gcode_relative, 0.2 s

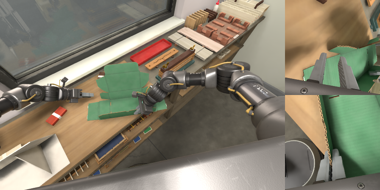R 468 -41 46, 3 53 -85, 100 -2 2, 3. L 610 214 79, 27 -71 -65, -37 -70 61, 25. Base. Head -11 56. Camera 117 -13 736, 55 -10 -83, -18 -98 0

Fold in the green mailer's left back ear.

T1 G91 G1 X0.0 Y0.0 Z0.0 A0.0 B0.0 C0.0 S0.1
T2 G91 G1 X27.6 Y-22.4 Z-17.0 A-0.9 B-0.3 C-0.2 S0.0
